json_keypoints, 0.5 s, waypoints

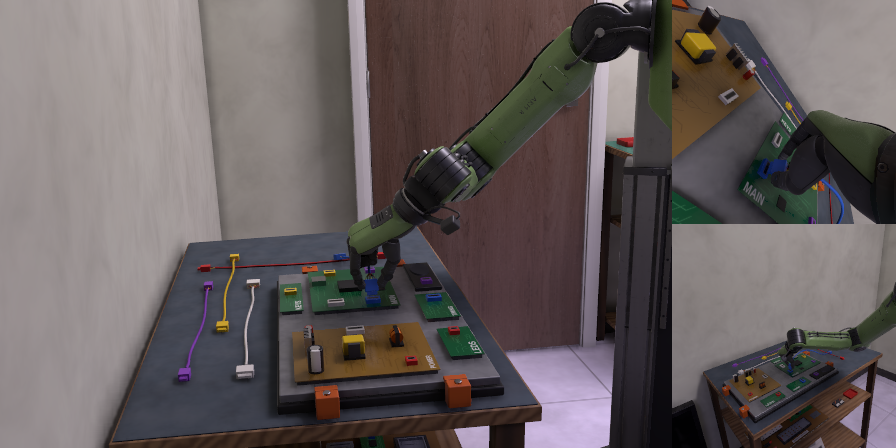R 396 -491 850, -29 -21 -93, 50 -87 4, 9, tips 16 29 124, 17 60 126, 7 45 62, -10 43 56. Base. Camera 1452 -55 1271, -87 -41 -27, -41 91 -5
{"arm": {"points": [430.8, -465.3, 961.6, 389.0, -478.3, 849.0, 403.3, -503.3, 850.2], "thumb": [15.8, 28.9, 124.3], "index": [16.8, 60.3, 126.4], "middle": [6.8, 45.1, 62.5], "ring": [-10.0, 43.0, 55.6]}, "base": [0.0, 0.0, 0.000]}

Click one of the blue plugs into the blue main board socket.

{"arm": {"points": [429.6, -464.9, 958.9, 390.1, -481.5, 846.4, 400.0, -498.8, 847.2], "thumb": [16.9, 44.5, 120.1], "index": [18.5, 44.5, 121.1], "middle": [6.8, 45.1, 62.4], "ring": [-9.9, 42.2, 56.4]}, "base": [0.2, 0.0, -0.001]}
